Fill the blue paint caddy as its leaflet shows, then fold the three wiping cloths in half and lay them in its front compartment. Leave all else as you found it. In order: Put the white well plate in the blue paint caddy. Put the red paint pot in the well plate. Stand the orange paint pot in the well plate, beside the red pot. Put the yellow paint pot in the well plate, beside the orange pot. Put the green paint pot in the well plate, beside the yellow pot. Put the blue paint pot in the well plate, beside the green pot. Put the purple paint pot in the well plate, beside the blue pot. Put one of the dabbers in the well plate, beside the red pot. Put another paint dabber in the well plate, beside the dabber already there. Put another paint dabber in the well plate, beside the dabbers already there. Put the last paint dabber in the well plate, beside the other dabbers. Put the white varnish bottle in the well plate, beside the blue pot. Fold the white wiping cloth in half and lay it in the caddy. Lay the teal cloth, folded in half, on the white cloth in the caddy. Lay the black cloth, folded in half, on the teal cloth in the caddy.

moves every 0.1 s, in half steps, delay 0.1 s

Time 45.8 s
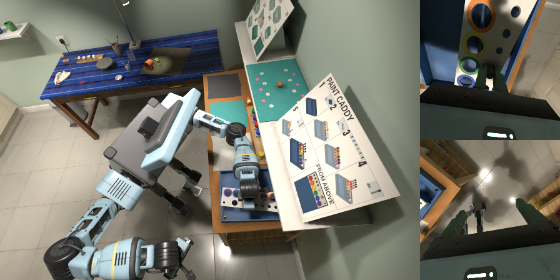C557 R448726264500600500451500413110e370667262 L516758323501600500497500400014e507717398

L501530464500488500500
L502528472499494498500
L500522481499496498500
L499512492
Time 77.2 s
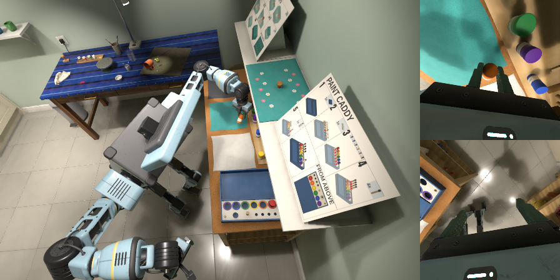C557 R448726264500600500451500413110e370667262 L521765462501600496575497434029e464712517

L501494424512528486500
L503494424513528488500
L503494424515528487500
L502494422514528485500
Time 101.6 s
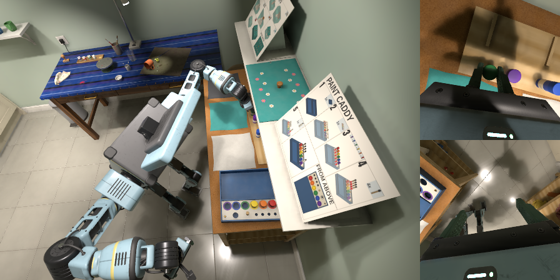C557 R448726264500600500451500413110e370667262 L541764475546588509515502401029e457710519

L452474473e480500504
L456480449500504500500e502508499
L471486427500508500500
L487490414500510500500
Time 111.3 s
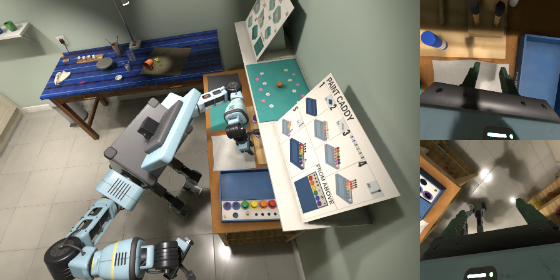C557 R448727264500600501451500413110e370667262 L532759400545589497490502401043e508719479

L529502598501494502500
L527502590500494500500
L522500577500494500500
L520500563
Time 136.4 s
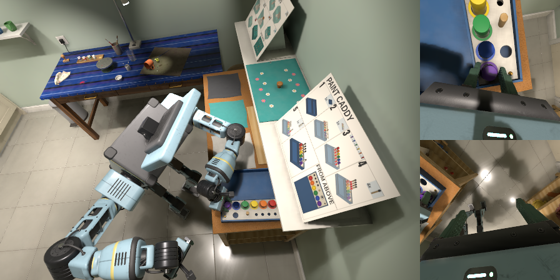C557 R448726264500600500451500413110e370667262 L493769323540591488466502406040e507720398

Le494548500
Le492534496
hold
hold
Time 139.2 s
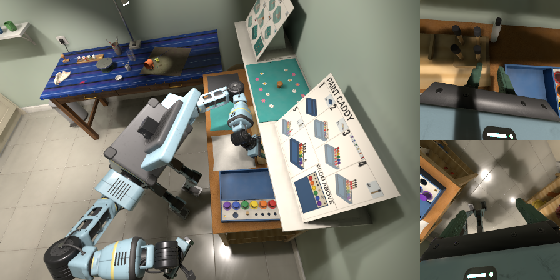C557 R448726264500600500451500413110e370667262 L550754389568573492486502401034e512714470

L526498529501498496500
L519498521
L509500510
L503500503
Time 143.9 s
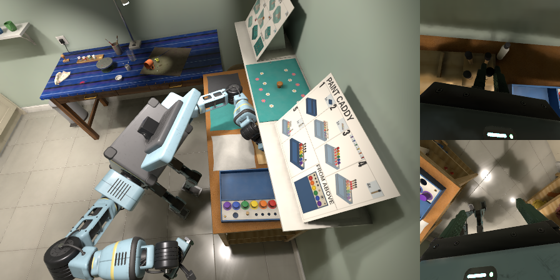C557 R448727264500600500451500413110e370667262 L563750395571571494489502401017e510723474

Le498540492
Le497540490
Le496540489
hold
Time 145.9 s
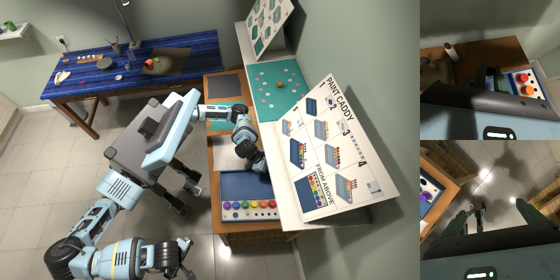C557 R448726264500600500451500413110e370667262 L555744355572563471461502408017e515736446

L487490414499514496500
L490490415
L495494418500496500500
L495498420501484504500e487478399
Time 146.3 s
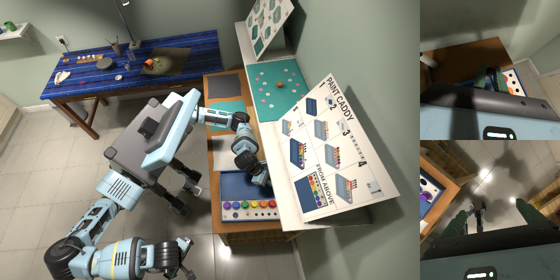C557 R448726264500600500451500413110e370667262 L553742337570562466455502411017e515735430

L495500420502476506500e478472392
L496500422502474506500
L497508432502480506500
L499516446504486505500
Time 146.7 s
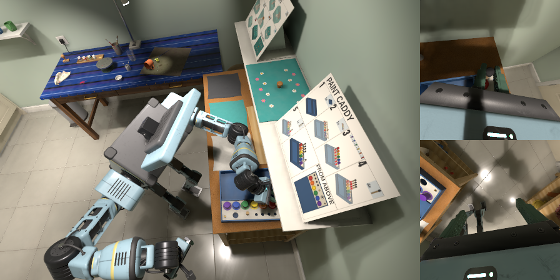C557 R448726264500600500451500413110e370667262 L552742320572566479470502405017e510730408

L502528466504492505500
L502534479502496506500
L502534487502500506500
L503524491502500506500
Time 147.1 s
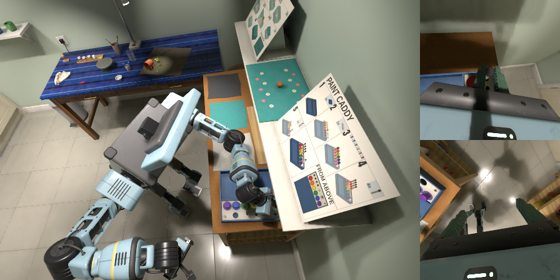C557 R448726264500600500451500413110e370667262 L552748313571569484475503403017e505729396

L501512496
hold
hold
hold
L501502502
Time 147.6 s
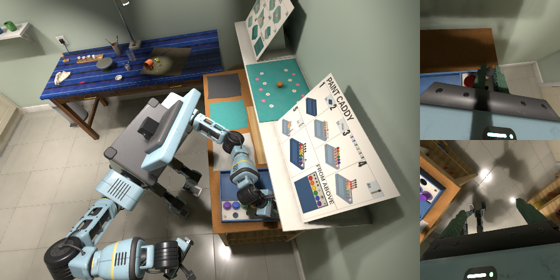C557 R448726264500600500451500413110e370667262 L553751312569571485475503403017e503730394

hold
L499502503
L497502503499500498500
L498504501
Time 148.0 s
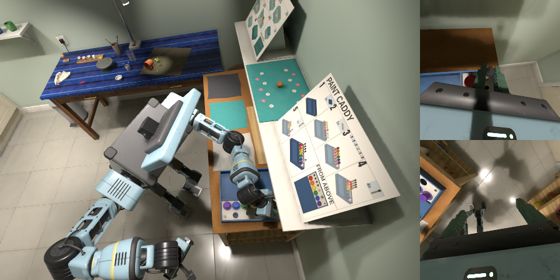C557 R448726264500600500451500413110e370667262 L553751312569571484475503403017e504730395

L498508501
L498508501
L500508500
L502508499
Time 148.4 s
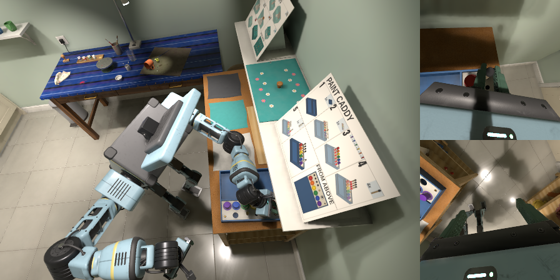C557 R448726264500600500451500413110e370667262 L552752312570570484475503403017e504732396

L499510498
L500508500
L500508500
L500508500
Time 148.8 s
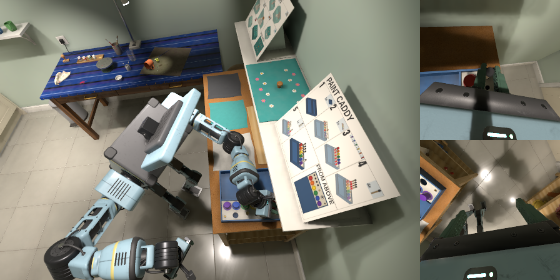C557 R448726264500600500451500413110e370667262 L552754312570570484475503403017e504732396

L500510500
L500510500
L500508500
L500508500
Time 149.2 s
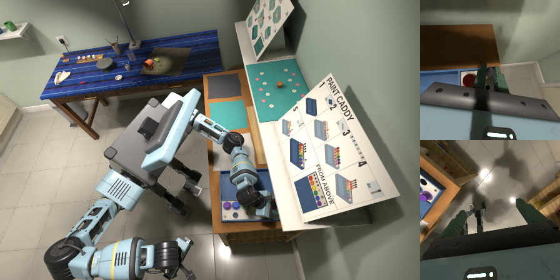C557 R448726264500600500451500413110e370667262 L552756312570570484475503403017e503734396

L500508500
L500508500
L500508500
L500510500
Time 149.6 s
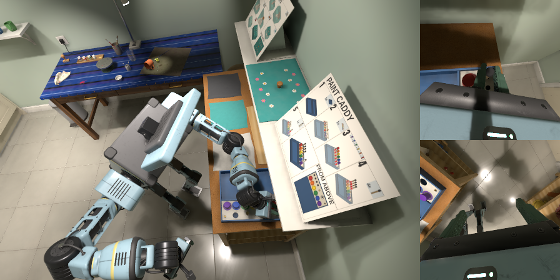C557 R448726264500600500451500413110e370667262 L552758312570570484475503403017e503734396

L500510500
L500508500
L500508500e502498506
L498508501
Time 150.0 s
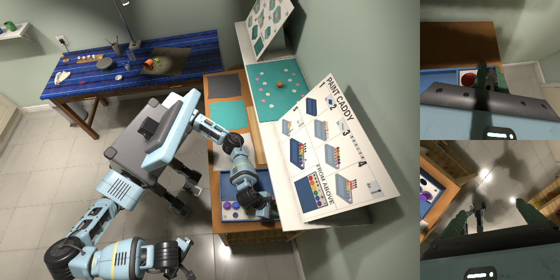C557 R448726264500600500451500413110e370667262 L552760312570570484475503403017e503735396

L500500500
hold
hold
hold
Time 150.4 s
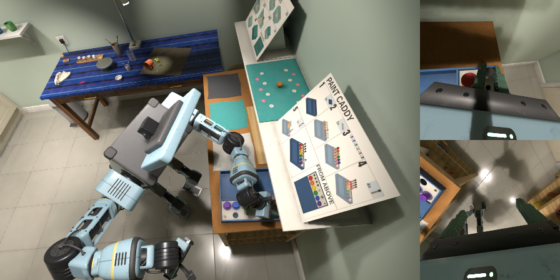C557 R448726264500600500451500413110e370667262 L552760312570570484475503403017e503735396

hold
hold
L500500500500500500512
hold
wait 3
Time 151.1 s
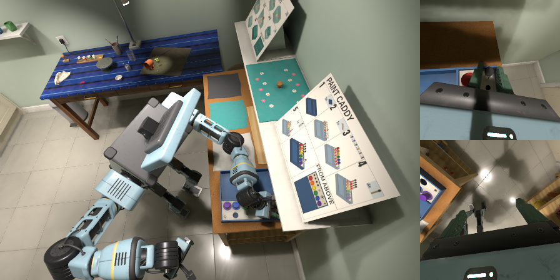C557 R448726264500600500451500413110e370667262 L552760312570570484475503403029e503735396

hold
hold
L494492502
L487484504
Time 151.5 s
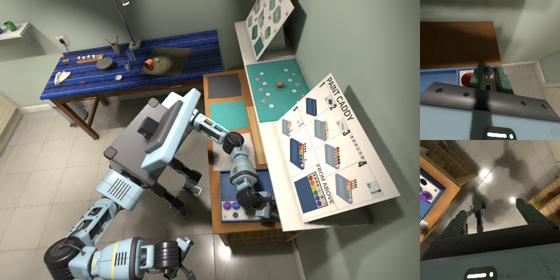C557 R448726264500600500451500413110e370667262 L552760312570570484475503403029e503735396

L480474509
L476472518
L482478537
L492488559498502501500
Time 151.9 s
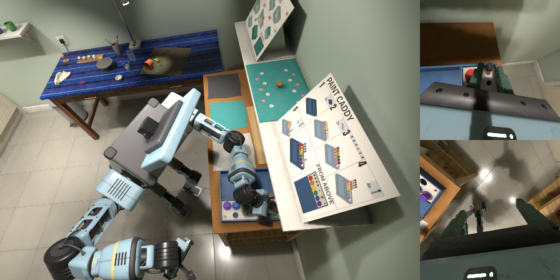C557 R448726264500600500451500413110e370667262 L548755314570570484475503403029e505734398

L500496578498504501500
L501500590500504500503
L501500594501504502500
L501502594501504502500
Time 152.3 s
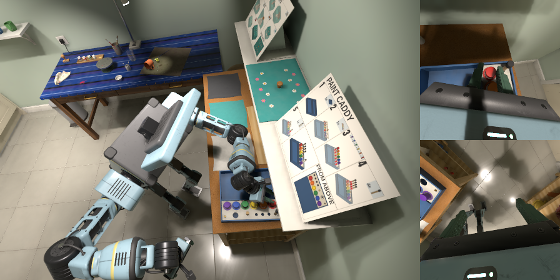C557 R448726264500600500451500413110e370667262 L547753330570570482473502404029e511738413

L503502594500504500500
L503502596
L503500596e505504595
L505500595e501498594
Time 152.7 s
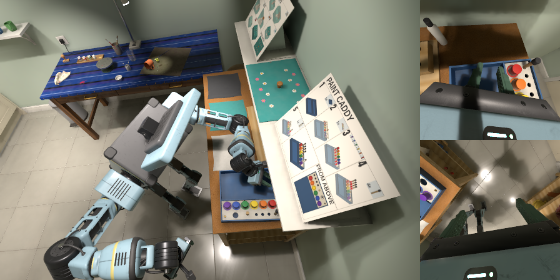C557 R448726264500600501451500413110e370667262 L548753350569569479470502405032e513742433

L511500595501494502500e496498587
L516502596501488502500e491496578
L518502595501484502500e489494577
L518500595501484502500
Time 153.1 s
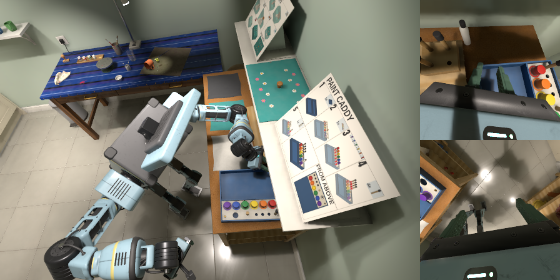C557 R448726264500600500451500413110e370667262 L550753370569570482474502403032e513742452

L518500595501484502500
L518500595500486500500
L517502587502486499500
L514500575503488501500
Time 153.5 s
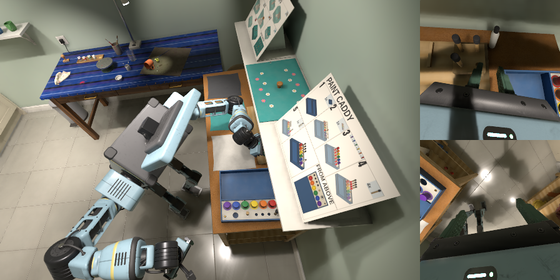C557 R448726264500600500451500413110e370667262 L553753391570570490485501401032e509740469

L511500560501490502500
L509500549500492500500e482482543
L506500538500494500500
L505500528500496500500
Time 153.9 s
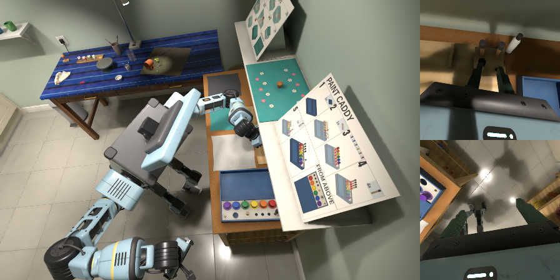C557 R448726264500600500451500413110e370667262 L556753403571571495492502400032e504737480

L502500514
hold
L500500500
hold
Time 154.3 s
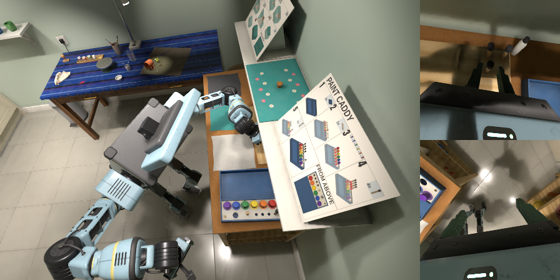C557 R448726264500600500451500413110e370667262 L556753408571571497494502400032e503735483

hold
L504504499
L508508499
L512514498
L516516499500500500497
L516518499
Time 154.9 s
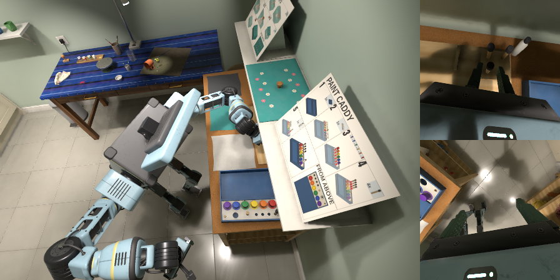C557 R448726264500600500451500413110e370667262 L558755408571571497494502400032e503736483

L516518499
L512514498
L508510499
hold
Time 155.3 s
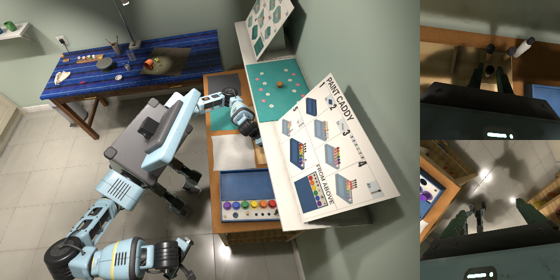C557 R448726264500600500451500413110e370667262 L561758408571571497494502400029e503737482

L502502499
hold
L500500500500500500495
hold
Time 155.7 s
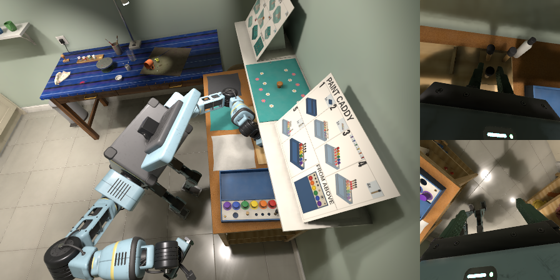C557 R448726264500600500451500413110e370667262 L562759408571571497494502400029e503738482

L500500500500500500495
hold
L500500500500500500495
hold
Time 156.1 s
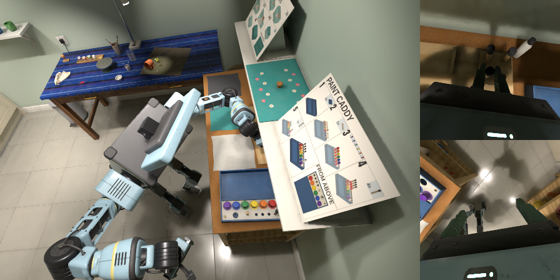C557 R448726264500600500451500413110e370667262 L562759408571571497494502400017e503738482

hold
hold
L500500500500500500495
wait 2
L500494500
L500488500
L500482500
L500478500
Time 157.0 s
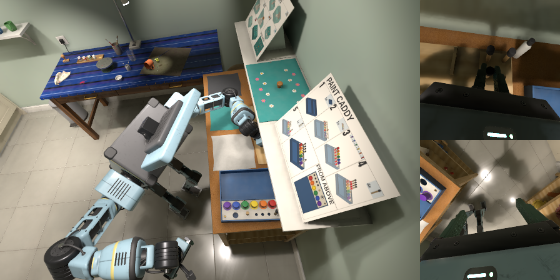C557 R448726264500600500451500413110e370667262 L562758408571571497494502400017e503737482

L500472500
L500472500
L500476500
L501482497
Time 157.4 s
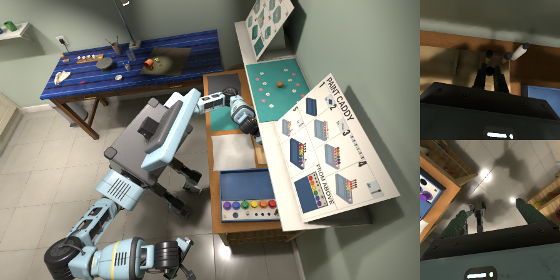C557 R448726264500600500451500413110e370667262 L562753408571571497494502400017e504736481

L499488490500502500500
L494494481502504499500
L488496470501508497500
L487496460499510496500
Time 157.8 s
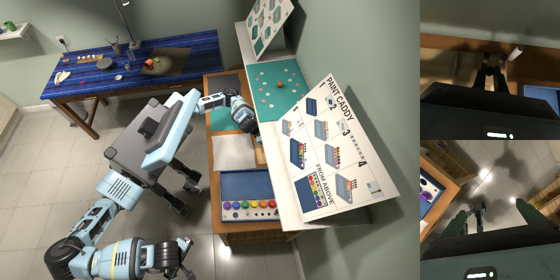C557 R448726264500600500451500413110e370667262 L562750407571571497493502400017e505736479

L484494449498514494500e511502475
L481492439498516494500
L477490428498518494500
L474490418500520494500
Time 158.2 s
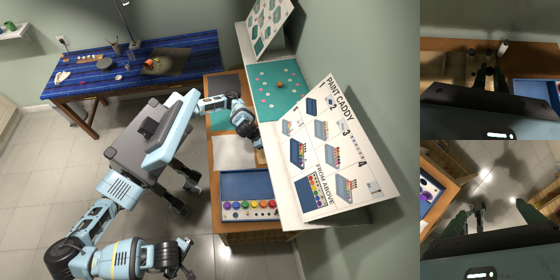C557 R448726264500600500451500413110e370667262 L558748395573568489483502401017e507737473

L477490413501518496500
L480492412499514496500e521504433
L483492413497514497500
L481490414497514497500
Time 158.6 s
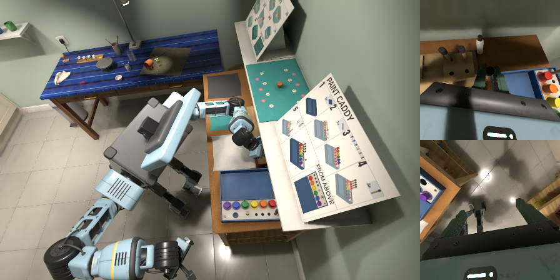C557 R448726264500600500451500413110e370667262 L554747380573566481472503404017e512739460

L481490414499512498500
L481490414499512498500
L481490414499512496500e507494431
L481492414499514496500e504492434
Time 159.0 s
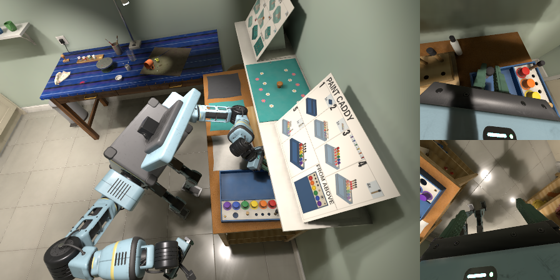C557 R448726264500600500451500413110e370667262 L549744359572564473462502407017e514740445

L481492414499514496500e500492433
L483492413497510499500e497492430
L490494415498496501500
L494498416501484504500
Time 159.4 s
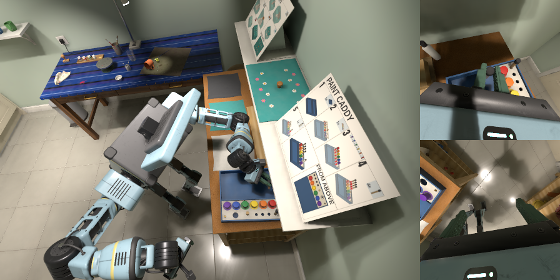C557 R448726264500600500451500413110e370667262 L545742340570562466454502411017e514738430

L497498417501476504500
L496500422502476506500
L497506430502478506500
L499514444504482505500
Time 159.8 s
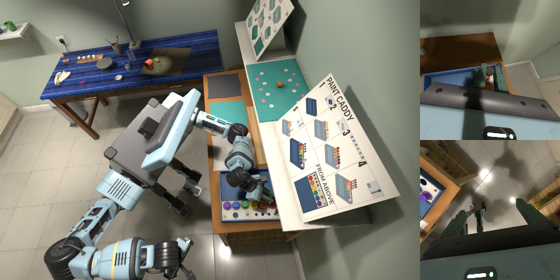C557 R448726264500600500451500413110e370667262 L544742324572565475466502406017e509734407

L501528462502490506500
L502536479502498508500
L503534489502500508500e493504492
L499524492e496500495
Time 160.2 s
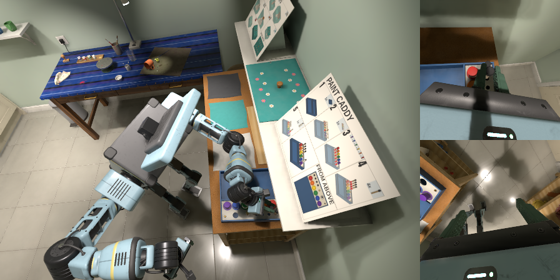C557 R448726264500600500451500413110e370667262 L544748313571569485476503403017e504733396

L499512496501500502500
hold
hold
hold
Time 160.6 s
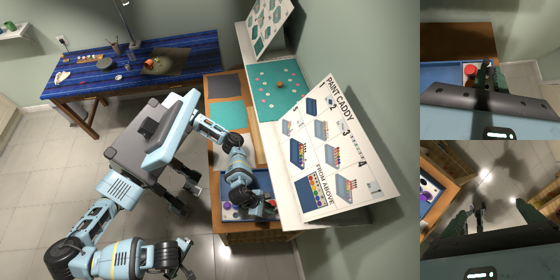C557 R448726264500600500451500413110e370667262 L544751312569571485476503403017e503733395

hold
L502502499498500501500
hold
L501504502
L501504502
L500506500
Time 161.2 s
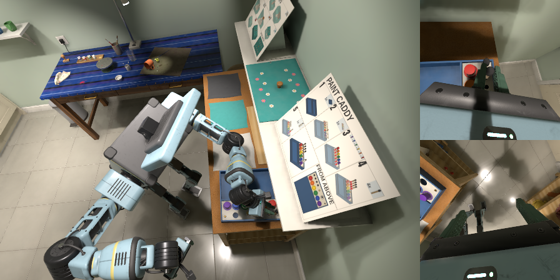C557 R448726264500600500451500413110e370667262 L544751312569571484476502403017e503733395

L500508500
L497510499
L500508500
L500508500
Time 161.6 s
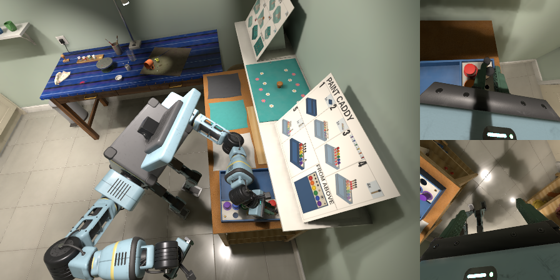C557 R448726264500600500451500413110e370667262 L544753312569571484476502403017e503734395

L500508500
L500510500
L500510500
L500510500
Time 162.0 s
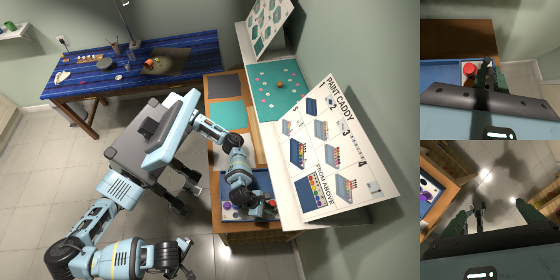C557 R448726264500600500451500413110e370667262 L544754312569571484475502403017e503735396

L500508500
L500508500
L500508500
L500508500
